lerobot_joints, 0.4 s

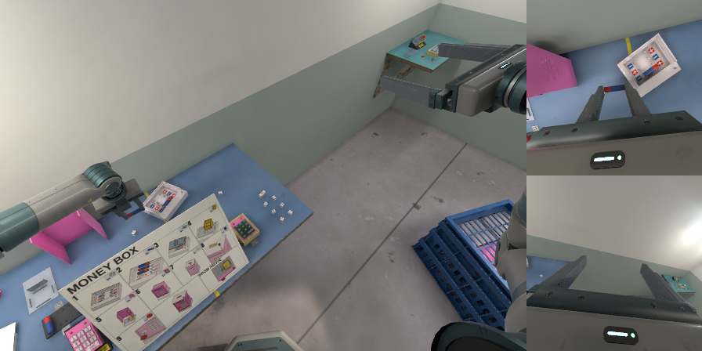R joints 28 44 18 143 -125 90 4, 568 -360 621, 93 23 -29, 31 -91 28, 128. L joints 44 50 -67 90 -132 72 73, 622 411 104, 21 13 -97, 52 -85 0, 49. Torso joints 915. Base. Camera 131 -8 854, 63 -7 -78, -10 -99 0
{"right_j1.pos": 27.6, "right_j2.pos": 43.6, "right_j3.pos": 17.8, "right_j4.pos": 143.3, "right_j5.pos": -124.9, "right_j6.pos": 89.8, "right_j7.pos": 4.4, "right_grip.pos": 100, "left_j1.pos": 44.4, "left_j2.pos": 50.3, "left_j3.pos": -66.6, "left_j4.pos": 90.2, "left_j5.pos": -132.5, "left_j6.pos": 72.0, "left_j7.pos": 72.7, "left_grip.pos": 38, "t1.pos": 914.7, "forward.pos": 0.0, "left.pos": 0.0, "turn_left.pos": 0.0}

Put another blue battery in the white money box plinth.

{"right_j1.pos": 27.3, "right_j2.pos": 43.6, "right_j3.pos": 18.0, "right_j4.pos": 143.5, "right_j5.pos": -124.8, "right_j6.pos": 89.8, "right_j7.pos": 4.4, "right_grip.pos": 100, "left_j1.pos": 49.3, "left_j2.pos": 30.6, "left_j3.pos": -66.6, "left_j4.pos": 66.1, "left_j5.pos": -142.3, "left_j6.pos": 77.4, "left_j7.pos": 94.1, "left_grip.pos": 31, "t1.pos": 915.4, "forward.pos": 0.0, "left.pos": 0.0, "turn_left.pos": 0.0}
